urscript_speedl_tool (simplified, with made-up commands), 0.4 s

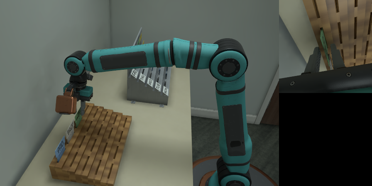R -236 671 798, -7 99 -12, 99 5 -15, 24. Base. Camera 812, 2 58 82, 100 -4 0

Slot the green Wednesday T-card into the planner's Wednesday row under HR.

speedl(in_tool([0.000, 0.000, 0.002, 0.00, 0.00, 0.00]), a=5)
rq_move(221)
set_base([0.000, 0.000, 0.000])
